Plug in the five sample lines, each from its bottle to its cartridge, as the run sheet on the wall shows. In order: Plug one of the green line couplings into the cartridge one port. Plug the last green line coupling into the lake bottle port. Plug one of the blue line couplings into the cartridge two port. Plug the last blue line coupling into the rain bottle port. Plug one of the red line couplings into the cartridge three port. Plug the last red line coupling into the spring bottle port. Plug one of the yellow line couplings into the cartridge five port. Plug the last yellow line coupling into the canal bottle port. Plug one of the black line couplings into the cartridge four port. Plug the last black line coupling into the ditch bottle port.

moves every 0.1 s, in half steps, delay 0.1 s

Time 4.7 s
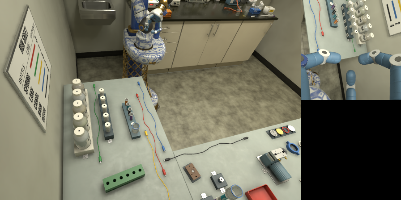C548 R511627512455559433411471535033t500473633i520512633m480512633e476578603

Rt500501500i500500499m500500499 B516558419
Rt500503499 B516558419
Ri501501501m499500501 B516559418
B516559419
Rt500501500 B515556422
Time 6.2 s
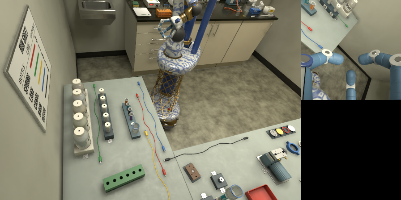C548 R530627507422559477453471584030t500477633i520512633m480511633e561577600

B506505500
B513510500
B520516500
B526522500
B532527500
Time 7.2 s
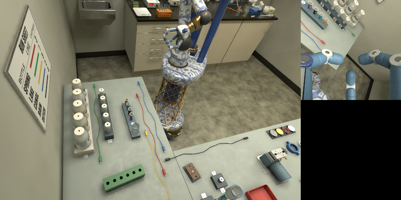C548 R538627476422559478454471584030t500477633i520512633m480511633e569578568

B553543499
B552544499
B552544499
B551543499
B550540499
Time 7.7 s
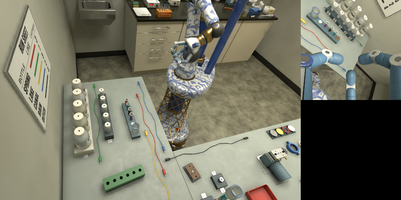C548 R547627442422559478454471584030t500477633i520512633m480511633e578577534

B546538499
B543535500
B538531500
B533527499
B527523499
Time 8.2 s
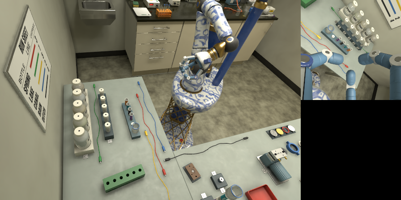C548 R553627412422559478455471584030t500477633i520512633m480511633e585577504

B521518500
B515512500
B508506500
hold
hold
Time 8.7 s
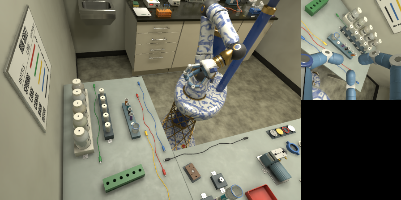C548 R556627399422559479455471584030t500477633i520512633m480511633e588577492

hold
R499490498e500490500
R500472500e500472500
R500458500e500458500
R500454500e500454500
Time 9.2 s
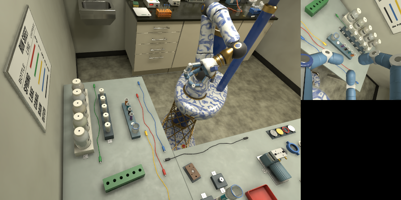C548 R556624400422559478455471584030t500477633i520512633m480511633e588575492

R500460500e502456499
R500472500e502468499
Re499486498
hold
R500498500
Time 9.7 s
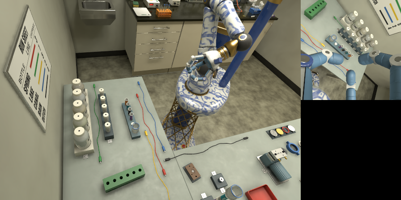C548 R556616400422559478455471584030t500477633i520512633m480511633e588566492

hold
hold
E498503
E489518
E478536
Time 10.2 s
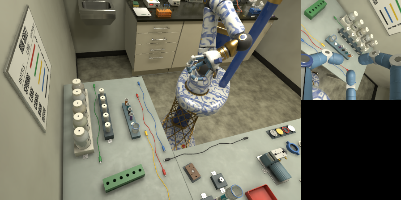C548 R556615400422559478455471584030t500477633i520512633m480511633e588566492

E474543
E480533
hold
hold
hold
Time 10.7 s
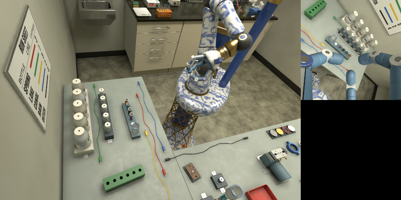C548 R556615400422559478455471584030t500477633i520512633m480511633e588566492

hold
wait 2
B502499500
B507493500
B515484500
B520479500
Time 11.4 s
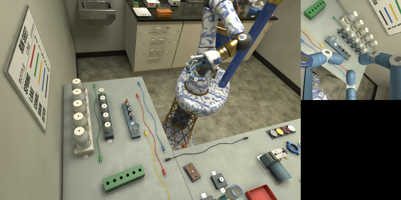C548 R555615399422559478455471584030t500477633i520512633m480511633e587566491

B516483500
hold
hold
hold
hold
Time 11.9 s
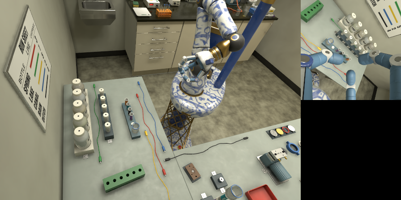C548 R547615397422559478455471584030t500477633i520512633m480511633e578566489

hold
hold
hold
R497500497
R491498494499502501500
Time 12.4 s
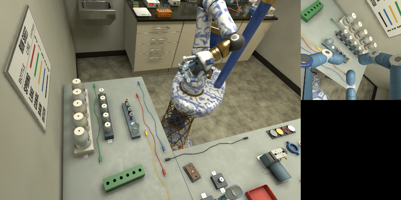C548 R547615397422559478455471584030t500477633i520512633m480511633e578566489

R481494487499504504500e515492490
R469490481497504506500e525488483
R456488474497506509500e531482474
R440486472496508510500e535478464
R426488470496508513500e538476453
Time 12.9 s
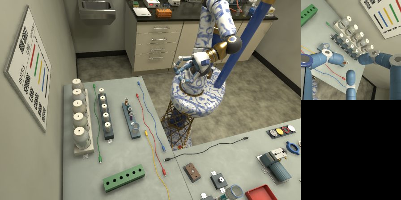C548 R539613392419555481460470587030t500477633i520512633m480511633e583564485

R411488471499508516500e538476444
R394492477502510516500e533476432
R375496484504510516500e526476422
R361504499507508515500e515476416
R349514520510508513500e500480411
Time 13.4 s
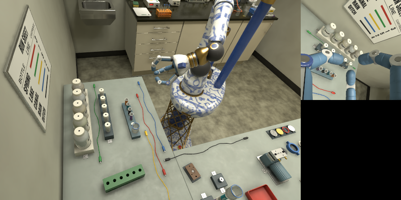C548 R511611386411545490472465589030t500477633i520512633m480511633e591557468

R342526541514508508500e483486411
R335542568520506503500e465490410
R338560597523506497500e447496417
R349578626525506491500
R363594651525504483500
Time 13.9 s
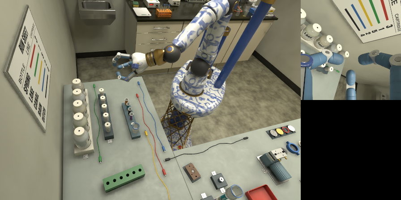C548 R470621403410544503479449584030t500477633i520512633m480511633e585553445

R383606665524500476500e401518464
R404614667525492469500e390526484
R418620649528476460500
R430618608531454452500
R444608566531434449500e384552532
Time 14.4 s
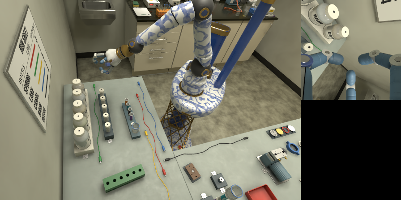C548 R443651442424565508455439566030t500477633i520512633m480511633e558559437

R462594539532424450500e399556544
R479580536531424452500e411558548
R493568544529430453500e424558546
R505556558528440457500e437556547
R512548571525450460500e448552547
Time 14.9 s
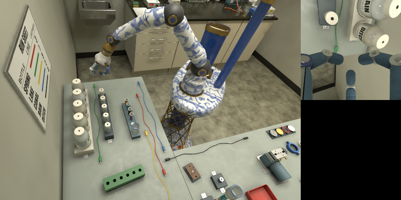C548 R437674454461592493408461504030t500477633i520512633m480511633e533574446

R518536576522460463500e457548544
R519526575519468469500e466542537
R518520568517476474500e475536531
R516512555512484479500e482528524
R512508539508490486500e489520517
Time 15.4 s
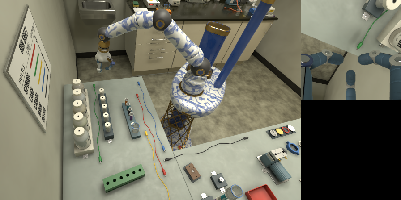C548 R442682473489599503405491470030t500477633i520512633m480511633e522585457

R507504521506494491500e494512509
hold
R500500500
hold
hold
R469520495500498503500
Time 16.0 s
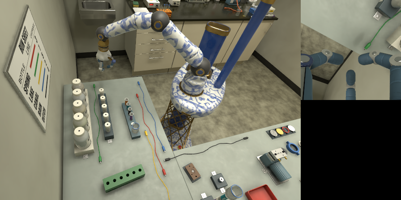C548 R444683478495600506406497467030t500477633i520512633m480511633e520589459

R438544489500496503500
R415572484500494503500
R415586484501494504500
R435594489501496504500
R459586493501496504500
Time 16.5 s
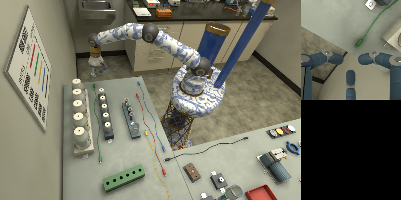C548 R429696475493600506407496463030t500477633i520512633m480511633e509608459

R482554496
R493520499
hold
hold
R500528486500504503500
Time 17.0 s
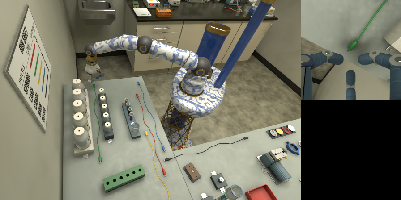C548 R423708474492599506408495462030t500477633i520512633m480511633e505622458

R500556472500506503500
R501564473500506503500
R498552484500506503500
R499538496
R497528500
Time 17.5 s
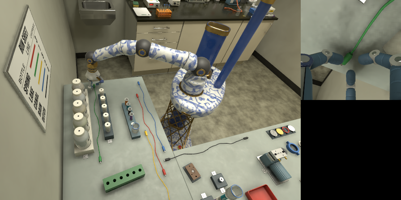C548 R423719470490599507406493466030t500477633i520512633m480511633e504626456

hold
R500504500
hold
hold
Rt500505500i496497500m505498500
hold
